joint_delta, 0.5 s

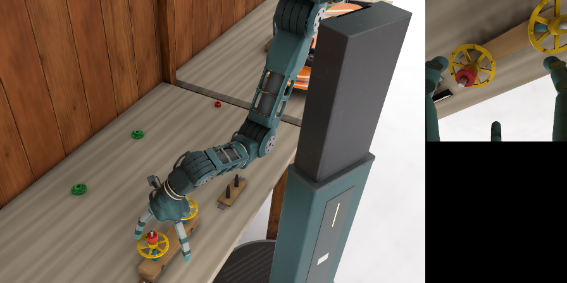R joints -108 22 92 -29 -85 -135, -8 456 942, 0 1 -100, -53 -85 -1, 148, tips 0 -84 152, 73 42 153, -73 42 153. Torso joints 771. Base. Camera -664 793 1855, 63 -45 -63, -57 -82 1

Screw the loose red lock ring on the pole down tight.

R460445585482454516500t500501501i500500500m500500500 B500500500
